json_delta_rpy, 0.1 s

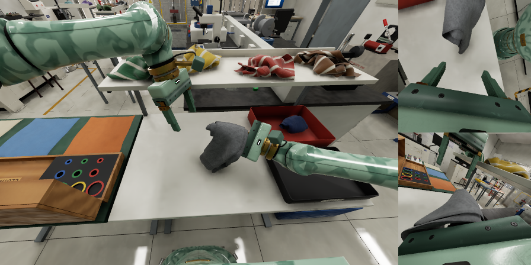R 460 -101 196, 56 83 -3, 66 -42 63, 5. L 473 24 243, -15 -27 -95, -87 48 0, 85. Base. Head -3 48. Camera 172 -4 506, 67 -3 -74, -5 -100 0

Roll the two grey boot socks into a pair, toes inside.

{"right": {"rotation": {"roll": 5.0, "pitch": 7.3, "yaw": 0.1}, "grip": 0.00}}
